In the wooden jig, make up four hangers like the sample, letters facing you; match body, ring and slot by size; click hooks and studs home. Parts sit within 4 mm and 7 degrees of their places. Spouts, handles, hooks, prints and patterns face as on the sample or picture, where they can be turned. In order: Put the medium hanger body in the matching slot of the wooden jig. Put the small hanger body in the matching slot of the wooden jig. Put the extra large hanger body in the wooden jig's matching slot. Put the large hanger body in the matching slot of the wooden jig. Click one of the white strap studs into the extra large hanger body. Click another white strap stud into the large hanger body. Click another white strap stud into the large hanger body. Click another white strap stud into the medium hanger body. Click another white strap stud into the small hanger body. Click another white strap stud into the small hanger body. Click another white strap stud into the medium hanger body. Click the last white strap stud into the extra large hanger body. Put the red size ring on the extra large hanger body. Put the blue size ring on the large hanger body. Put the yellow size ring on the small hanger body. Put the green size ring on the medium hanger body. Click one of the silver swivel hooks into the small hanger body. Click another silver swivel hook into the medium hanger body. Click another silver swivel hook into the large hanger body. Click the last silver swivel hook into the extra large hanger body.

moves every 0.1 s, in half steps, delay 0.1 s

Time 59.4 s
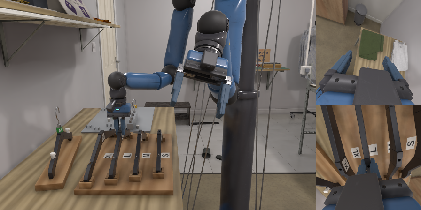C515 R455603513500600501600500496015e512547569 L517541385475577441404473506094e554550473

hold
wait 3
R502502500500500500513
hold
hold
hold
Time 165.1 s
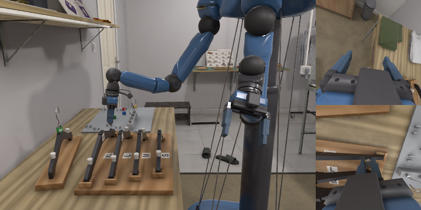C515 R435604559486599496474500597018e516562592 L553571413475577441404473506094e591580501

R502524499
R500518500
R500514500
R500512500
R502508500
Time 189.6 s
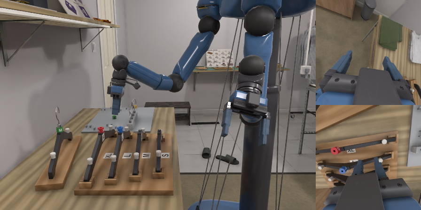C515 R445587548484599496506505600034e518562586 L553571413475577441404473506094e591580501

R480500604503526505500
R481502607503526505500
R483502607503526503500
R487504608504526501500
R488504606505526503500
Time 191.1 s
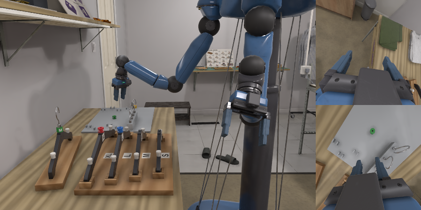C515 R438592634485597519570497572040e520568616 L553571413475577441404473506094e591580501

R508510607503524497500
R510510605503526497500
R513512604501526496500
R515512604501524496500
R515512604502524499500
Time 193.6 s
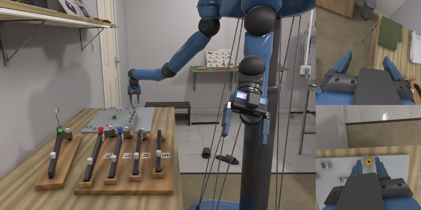C515 R452622723498596529600500509040e515552655 L553571413475577441404473506094e591580501

R500526500
R500522498
R500512500
hold
hold
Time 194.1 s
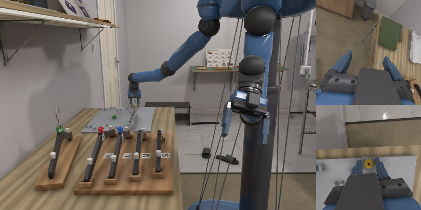C515 R452627723497596530600500509040e514550657 L553571413475577441404473506094e591580501

R502500499500500500460
hold
hold
hold
hold
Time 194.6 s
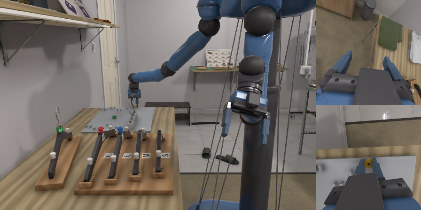C515 R452627723497596530600500509024e514551656 L553571413475577441404473506094e591580501

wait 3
R500480500
R500460498500498500500
R501444486500496500500
R507432469499492498500
R512426447497486497500
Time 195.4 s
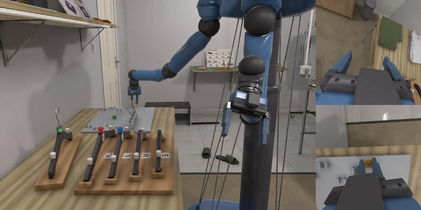C515 R453618720497595529599500512024e518556652 L553571413475577441404473506094e591580501

R515430427497482497500
R518440416498480500500
R518448408500476500500
R518458404500474502500
R519464402501474504500
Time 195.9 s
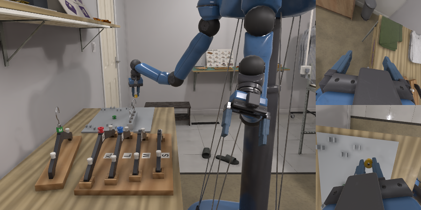C515 R456602702492596528596500528024e525566642 L553571413475577441404473506094e591580501

R519468400503474505500
R517470399503472505500
R518474397501472506500
R518476397501472506500
R518480395501472506500
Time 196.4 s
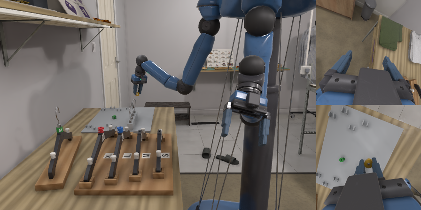C515 R462593674480594526585504552024e537575628 L553571413475577441404473506094e591580501

R518482395501472506500
R518482395501470506500
R519484393499470506500
R519486393499472506500
R519486393499472506500
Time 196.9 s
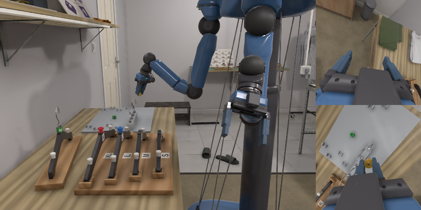C515 R467587645468592520568508573024e549579618 L553571413475577441404473506094e591580501

R519488392497470503500
R520488390495470503500
R520490390495470505500
R519490392495470505500
R519490392495470503500
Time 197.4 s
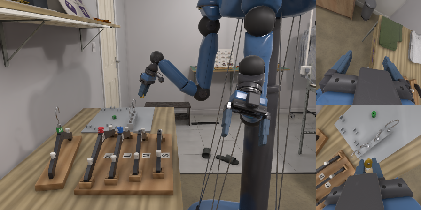C515 R473583612459591507543512590024e560580613 L553571413475577441404473506094e591580501

R520492390495470503500
R522492390495470503500
R522492390496470501500
R522492388498470501500
R522494388498470501500
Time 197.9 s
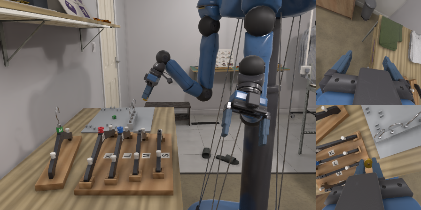C515 R479580583457590492516516597024e560580610 L553571413475577441404473506094e591580501

R522494390498470501500
R522494390498472501500
R522498388498472501500
R522498388500472502500
R522500390501472502500
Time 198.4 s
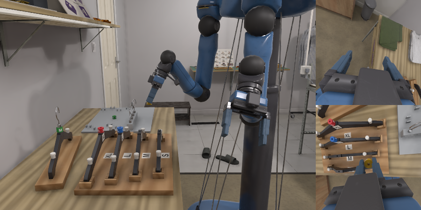C515 R485579556458589481492517598024e556580605 L553571413475577441404473506094e591580501

R524502390504472501500
R523506392506472499500
R523508394509472498500
R522514405514474495500
R521522419519478490500
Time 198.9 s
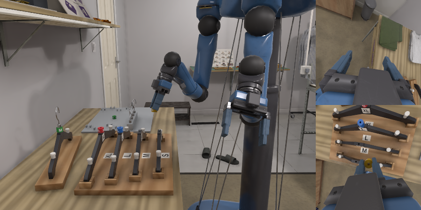C515 R492580527464590476466511594024e550577591 L553571413475577441404473506094e591580501

R519532437519484488500
R513538454516488492500
R507538477509492496500
R501530494
R501518502
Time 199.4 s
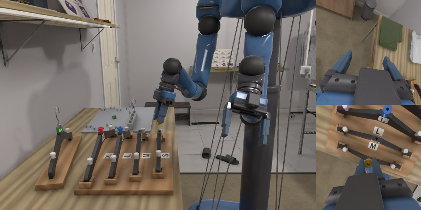C515 R496589511473595486454500589024e547572580 L553571413475577441404473506094e591580501

R500506502500500500500
R500500500
hold
hold
hold
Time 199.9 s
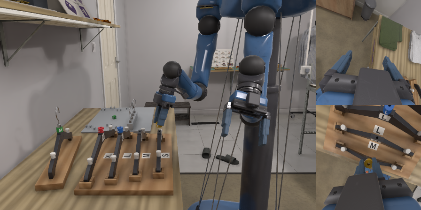C515 R496591511474595486453500589024e547572581 L553571413475577441404473506094e591580501

R500508500
R500516498
R502520499
R500518498
R500516500
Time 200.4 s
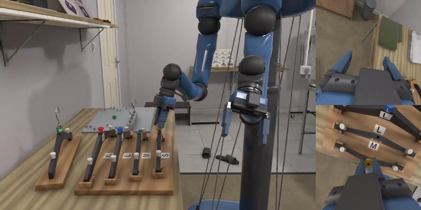C515 R496594511474595486453500589024e548573582 L553571413475577441404473506094e591580501

R500512500500498500510
hold
hold
hold
hold
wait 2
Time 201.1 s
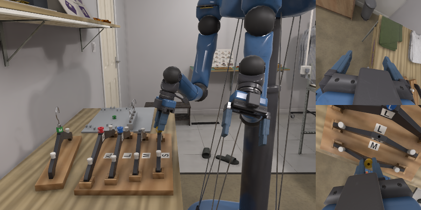C515 R496597511474595486453500588024e548573582 L553571413475577441404473506094e591580501

hold
hold
hold
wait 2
R499482504
R496464509498502501500
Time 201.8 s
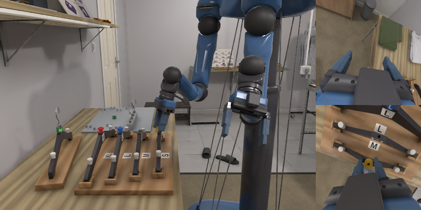C515 R496597511474596486453500588034e548573582 L553571413475577441404473506094e591580501

R485460527496502501500
R474466551496502501500
R462474573495502503500
R455482588497502503500
R451488593500502502500
